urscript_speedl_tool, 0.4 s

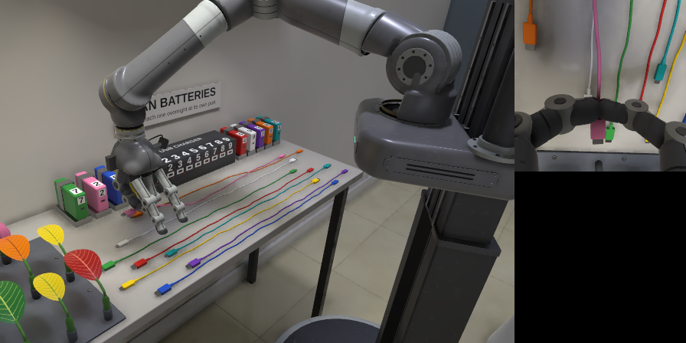R -237 521 784, 6 100 -4, 80 -7 -59, 0, tips 0 -12 158, 30 112 166, 0 7 161, -30 112 166. Base. Camera 608, 4 46 89, 100 -8 0

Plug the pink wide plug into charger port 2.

speedl(in_tool([0.090, 0.000, 0.001, 0.00, -0.03, 0.75]), a=5)
rq_move(255)
set_thumb([0.000, 0.006, -0.005])
set_index([0.000, -0.003, 0.003])
set_middle([0.000, -0.010, -0.007])
set_ring([0.000, -0.003, 0.003])
set_base([0.000, 0.000, 0.000])
